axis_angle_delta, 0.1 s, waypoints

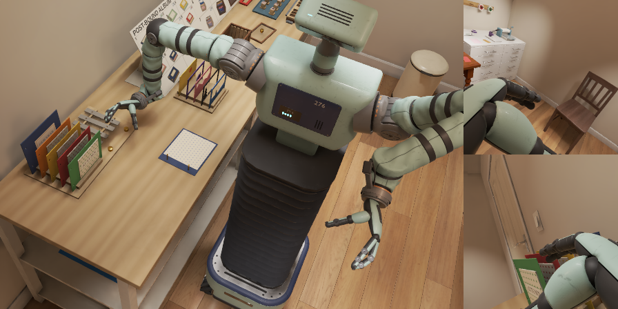R 168 -576 142, 88 42 -22, 47 -78 41, 81, tips 13 -10 103, 20 89 104, 5 90 105. L 497 205 498, 68 -58 -44, -61 -78 9, 81, tips 13 10 103, 18 -89 104, 3 -89 105. Base. Camera 1059 99 1322, -62 -18 -76, -41 90 11

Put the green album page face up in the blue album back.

right position: 3.1 -2.1 -1.5; rotation: 0.43 0.20 -0.88 23.7; gripper: 5.3; thumb: 0.0 1.8 0.1; index: 0.0 -2.1 0.1; middle: 0.0 -1.8 0.0
left position: 0.1 0.0 0.0; rotation: -0.57 0.68 0.46 0.1
base: 0.0 0.0 0.1
